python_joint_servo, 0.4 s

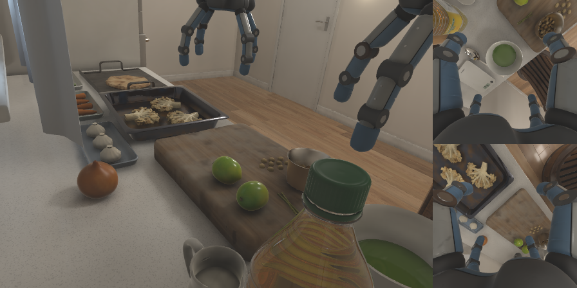R joints 72 83 -84 104 82 -97 -61, 641 -484 221, 3 -2 -100, -3 100 -2, 174, tips 0 -97 179, 96 0 179, 0 96 179, -96 0 179. L joints -61 71 65 96 -71 -116 64, 683 12 254, 0 0 -100, 0 -100 0, 195, tips 0 110 179, 110 0 179, 0 -110 179, -110 0 179. Torso joints 438. Camera 1066 164 371, -50 -74 -45, -85 53 7
right.servo_j([1.256, 1.447, -1.461, 1.818, 1.437, -1.693, -1.058])
right.gripper.move(0.174)
right.move_thumb(0.000, -0.097, 0.179)
right.move_index(0.096, 0.000, 0.179)
right.move_middle(0.000, 0.096, 0.179)
right.move_ring(-0.096, 0.000, 0.179)
left.servo_j([-1.063, 1.231, 1.132, 1.671, -1.238, -2.016, 1.116])
left.gripper.move(0.195)
left.move_thumb(0.000, 0.110, 0.179)
left.move_index(0.110, 0.000, 0.179)
left.move_middle(0.000, -0.110, 0.179)
left.move_ring(-0.110, 0.000, 0.179)
torso.move(0.438)

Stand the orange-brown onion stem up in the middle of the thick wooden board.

right.servo_j([1.128, 1.447, -1.506, 1.778, 1.299, -1.597, -1.087])
right.gripper.move(0.147)
right.move_thumb(0.000, -0.086, 0.179)
right.move_index(0.078, 0.000, 0.179)
right.move_middle(0.000, 0.078, 0.179)
right.move_ring(-0.078, 0.000, 0.179)
left.servo_j([-1.064, 1.231, 1.131, 1.672, -1.239, -2.017, 1.115])
